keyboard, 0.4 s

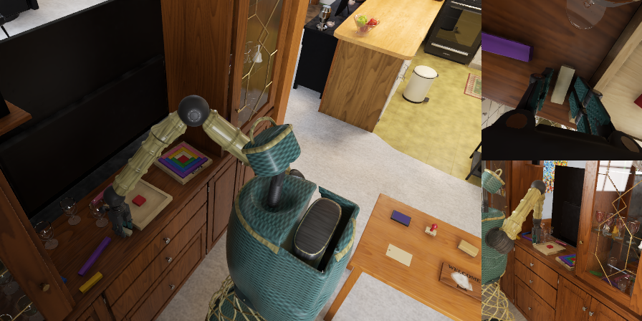R -416 1379 931, 1 100 1, 37 -1 93, 42. Base. Camera 2307, 6 70 71, 100 -8 0

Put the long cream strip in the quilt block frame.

> f1 x25
